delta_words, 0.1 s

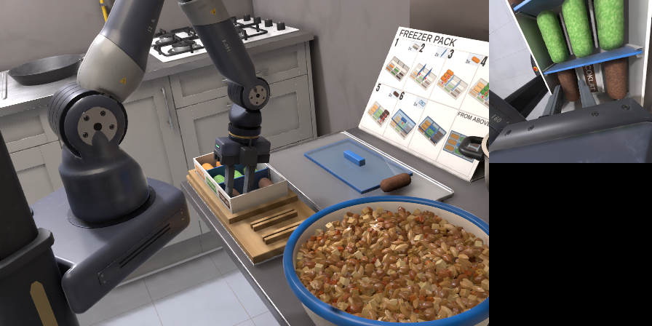R -89 526 971, -24 96 -11, 89 26 38, 32. Base. Camera 1347, -6 43 90, 99 14 0

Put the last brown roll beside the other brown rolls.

R right 6 up 23 away 2 tipaway 0 B500500500
